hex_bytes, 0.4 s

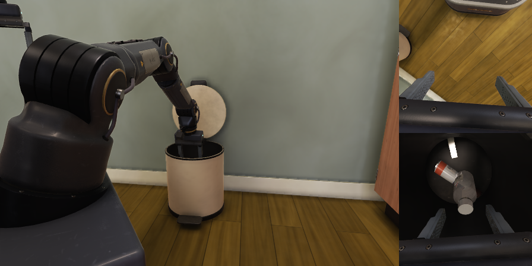R -44 370 979, 4 99 17, -97 0 24, 72. L -485 -33 630, 0 100 0, -87 0 -49, 110. Camera 588, -1 26 97, 100 2 0

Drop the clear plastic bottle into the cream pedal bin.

8008008008008008003C0800800800800800800000
